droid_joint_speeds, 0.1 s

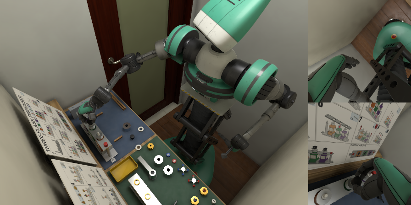R joints 55 42 -48 90 25 -99 79, 570 -310 1042, 0 -1 -100, 62 -78 1, 18, tips 15 30 124, 24 64 125, 7 62 124, -10 43 56, -22 42 51. L joints -57 17 9 136 -149 103 -89, 24 210 833, -36 -74 -56, 25 -66 71, 96, tips 15 12 123, 21 -106 124, 4 -106 125, -13 -107 122, -28 -104 102. Torso joints 367. Base. Camera 725 335 1846, -45 -48 -76, -72 69 0

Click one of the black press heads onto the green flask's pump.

[-0.03, -0.02, -0.02, -0.06, -0.03, 0.07, 0.01, 0.96, 0.008, 0.009, -0.010, 0.006, 0.009, -0.001, 0.000, 0.000, 0.000, 0.000, 0.000, 0.000, 0.000, 0.000, 0.000, 0.02, 0.00, -0.01, 0.00, 0.00, 0.02, 0.01, 0.00, 0.000, 0.000, 0.000, 0.000, 0.000, 0.000, 0.000, 0.000, 0.000, 0.000, 0.000, 0.000, 0.000, 0.000, 0.000, -0.001, 0.000, 0.000, 0.00]
